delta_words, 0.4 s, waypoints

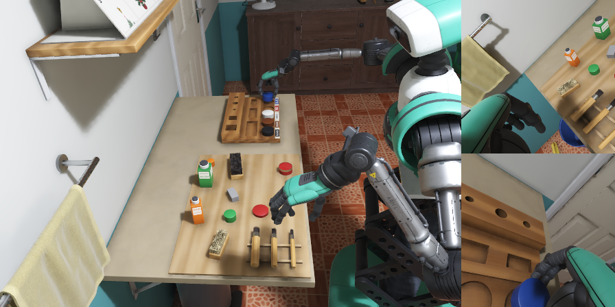R 114 797 1588, -8 100 4, -88 -9 47, 45, tips 15 15 125, 24 75 126, 7 74 125, -10 43 56, -22 42 51. L 108 594 587, 0 100 1, 96 0 -28, 41, tips 16 -22 124, 21 -67 125, 4 -90 125, -12 -91 122, -27 -92 108. Base. Camera 857, -5 58 81, 100 8 0

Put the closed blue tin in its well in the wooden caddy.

R right 3 down 11 near 3 ccw 1 close 15t501517498i499492499m500492498r500500500l501500500 L right 0 close 1t500500500i500500500m500500500r500500500l500500500 B500500500
